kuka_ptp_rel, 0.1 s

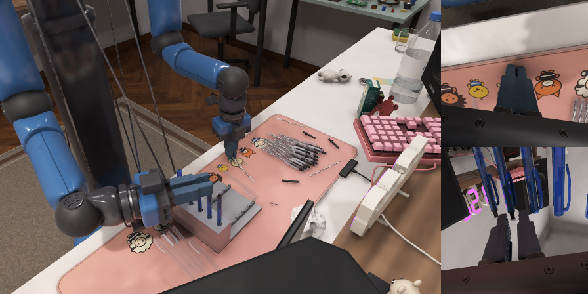R joints 14 -6 94 90 -74 -92, 494 -97 925, 50 86 -1, -86 50 0, 14. L joints -13 -11 109 0 -98 -8, 360 152 765, 0 0 -100, 35 94 0, 2. Torso joints 674. Base. Camera 792 -404 1375, -50 58 -64, 76 65 1

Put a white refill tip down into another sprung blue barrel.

R: PTP_REL {A1 0.65, A2 -0.19, A3 0.33, A4 -0.06, A5 -0.64, A6 0.14}
R: GRIP(19.0)
L: PTP_REL {A1 0.07, A2 -0.12, A3 0.55, A4 0.12, A5 -0.23, A6 0.17}
L: GRIP(0.0)
